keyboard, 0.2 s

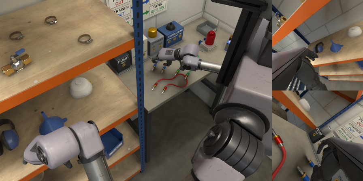R 108 933 957, -24 90 35, -93 -32 18, 22, tips 15 21 108, 23 72 110, 5 44 74, -11 40 66, -27 38 60. L -275 649 271, 0 100 0, 89 0 -46, 96, tips 15 12 123, 26 -105 124, 5 -106 125, -16 -106 122, -40 -102 103. Base. Camera 996, -3 78 63, 100 4 0

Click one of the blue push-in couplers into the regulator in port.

R> a6 f18 w14 k15 e9 l1 x1
